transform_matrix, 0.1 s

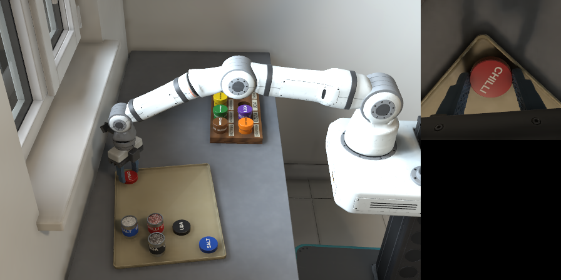R 796 17 25, 0 -1 -100, -52 -85 1, 51. Base. Camera 449 1318 1196, 5 -79 -62, -100 -7 0
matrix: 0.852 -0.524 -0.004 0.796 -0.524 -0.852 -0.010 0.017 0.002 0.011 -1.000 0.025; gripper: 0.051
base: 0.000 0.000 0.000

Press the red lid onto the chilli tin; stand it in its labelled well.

matrix: 0.852 -0.523 -0.005 0.795 -0.523 -0.852 -0.003 0.019 -0.003 0.005 -1.000 0.036; gripper: 0.041
